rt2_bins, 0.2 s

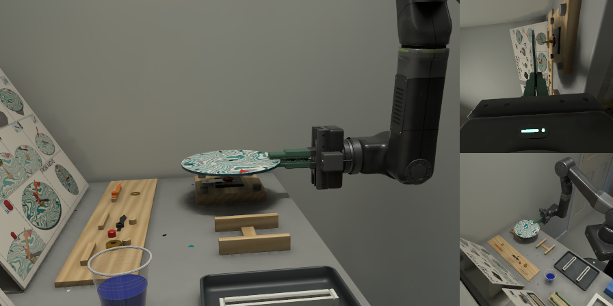R 519 -224 78, 81 58 0, 0 0 -100, 3. Camera 183 490 275, 51 -83 -23, -86 -51 -3

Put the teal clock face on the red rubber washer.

0 143 108 128 128 128 117 255
